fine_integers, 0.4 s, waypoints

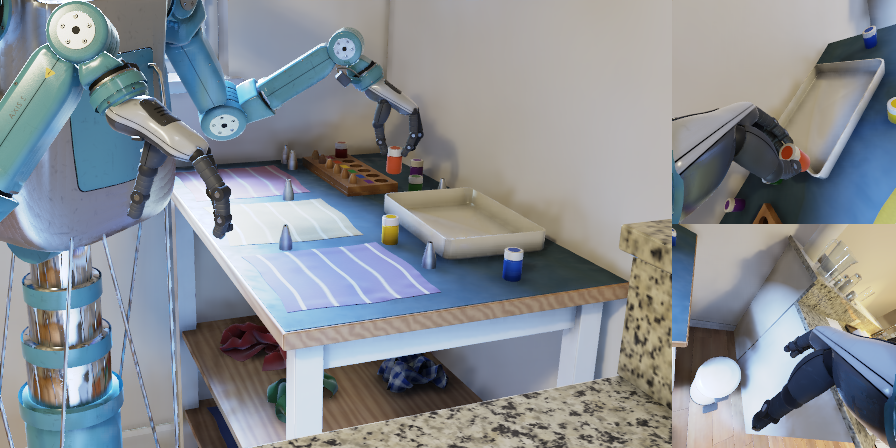R 401 -250 214, 0 0 -100, 100 0 0, 96, tips 15 -12 123, 21 106 124, 4 106 125. L 390 529 135, 0 0 -100, -94 -34 0, 23, tips 15 -24 124, 21 -62 125, 4 -63 125. Base. Camera 928 -1029 508, -37 88 -31, 92 40 2
40119,-24960,21440,-22204,-22217,-5,9600,1502,-1200,12308,2122,10562,12426,404,10632,12533,38991,52924,13534,25729,-18018,63,2300,1461,-2445,12436,2114,-6220,12537,410,-6270,12462,0,0,0

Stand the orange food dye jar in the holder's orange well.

40111,-24960,21447,-22211,-22220,4,9600,1500,-1198,12309,2123,10560,12426,403,10630,12534,29019,65528,13418,27987,-14161,2,811,1579,-3466,12147,2046,-5438,12287,428,-6122,12419,-2,2,0
